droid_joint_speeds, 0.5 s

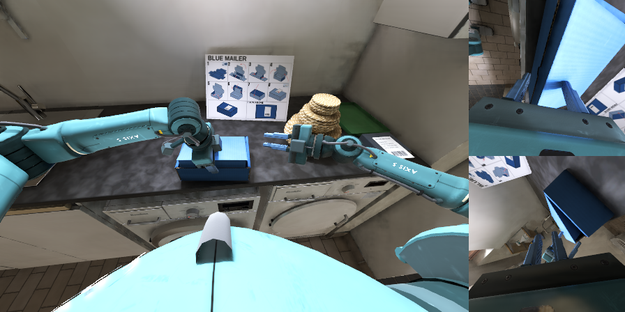R joints 33 66 -49 115 -54 19 -124, 477 -148 147, 51 83 -22, -50 8 -86, 20. L joints 80 29 -84 112 -112 81 -10, 446 27 105, 27 -19 -94, 96 -3 28, 64. Torso joints 482. Base. Head -5 47. Camera 108 -7 480, 68 -6 -73, -9 -100 0

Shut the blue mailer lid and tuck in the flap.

[0.27, 0.28, -0.23, 0.21, 0.09, -0.31, 0.80, 0.81, -0.03, -0.05, -0.03, -0.21, 0.25, -0.01, -0.17, 0.41, -0.001, 0.000, 0.000, 0.000, 0.00, 0.00]
